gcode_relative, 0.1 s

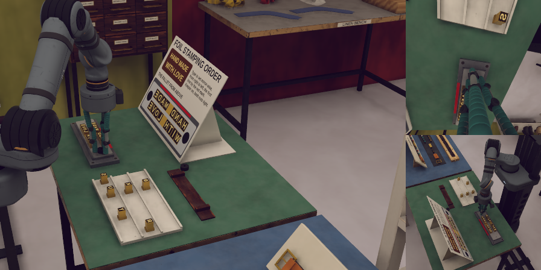R 402 218 35, -1 0 -100, -61 -80 0, 23. Base. Camera 80 -1230 853, 37 81 -47, 91 -40 2

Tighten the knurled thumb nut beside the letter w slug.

G91 G1 X0.0 Y0.0 Z0.0 A-0.1 B0.0 C-12.4 S16.5
